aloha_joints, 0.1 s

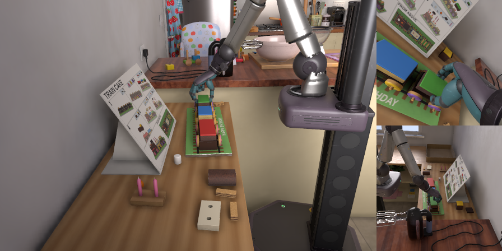R joints 5 25 -17 123 -88 -25 61, 484 -73 78, 1 -3 -100, 97 26 0, 47, tips 15 11 124, 24 73 125, 7 73 125, -10 42 61, -21 40 55. Torso joints 644. Base. Camera 203 1124 494, 26 -88 -40, -96 -27 -4
[0.081, 0.436, -0.295, 2.144, -1.531, -0.438, 1.072, 0.49, 0.015, 0.011, 0.124, 0.024, 0.073, 0.125, 0.007, 0.073, 0.125, -0.010, 0.042, 0.061, -0.021, 0.040, 0.055, 0.644, 0.000, 0.000, 0.000]

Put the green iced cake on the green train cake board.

[0.087, 0.455, -0.290, 2.147, -1.476, -0.441, 1.015, 0.34, 0.015, 0.015, 0.124, 0.023, 0.070, 0.125, 0.007, 0.072, 0.125, -0.010, 0.041, 0.061, -0.021, 0.039, 0.056, 0.644, 0.000, 0.000, 0.000]
